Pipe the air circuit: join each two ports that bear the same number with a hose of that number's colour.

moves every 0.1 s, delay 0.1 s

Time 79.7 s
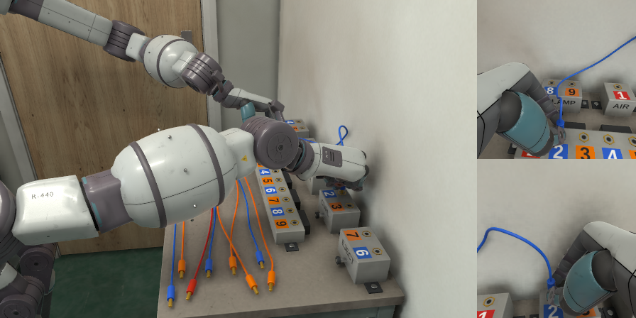C528 R552608427525581553596486475000t522545652i525571655m509556578e408576356 L515612487526585454410504457000t522452652i524425655m509444578e401566588

hold
Li502514496
R501503500
L501503500
hold
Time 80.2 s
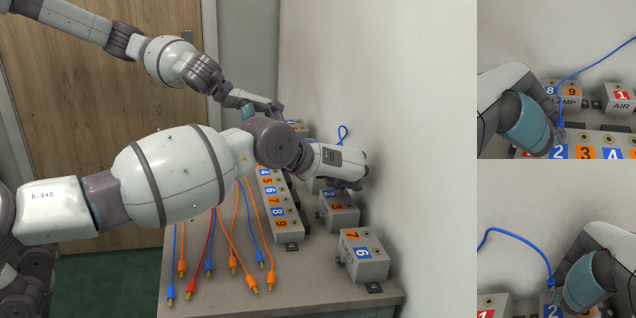C528 R552608427525581553596486475000t522546653i525571655m509556578e408576356 L515612487526585454410504457000t522451651i524425655m509444578e401566588

R501504501 L500504500
hold
hold
hold
hold
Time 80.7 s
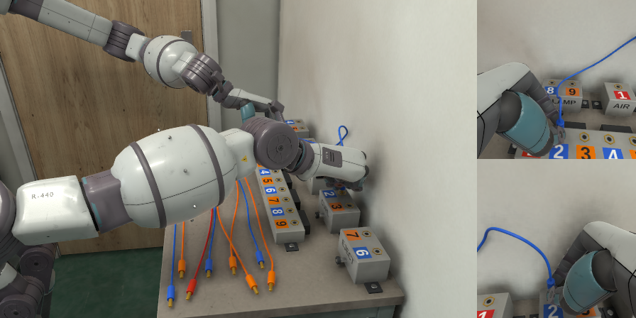C528 R552608427525581553596486475000t522546653i525571655m509556578e409577356 L515612488526585454410505457000t522451651i524425656m509444578e401566588

Rt502518493i503482493 L500505499t501483494i502519494
R500505500t502519493i503481493 Lt502482493i503520493
Rt502520493
L500505500
R501505501
hold
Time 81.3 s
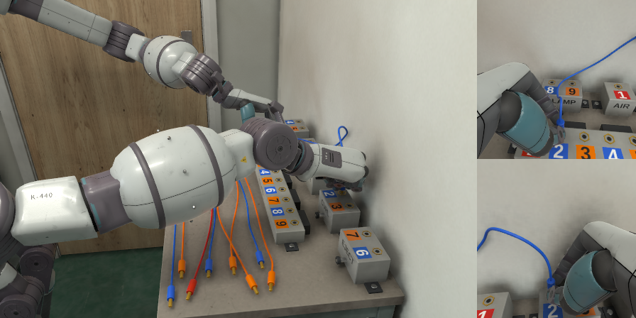C528 R552608427526581553596486475000t522547652i525571655m509556578e408577356 L515613488527585454410505457000t522451651i525426655m509444578e401566588

R501506501 L500506499
hold
hold
R501505501 L501504499
R501504500
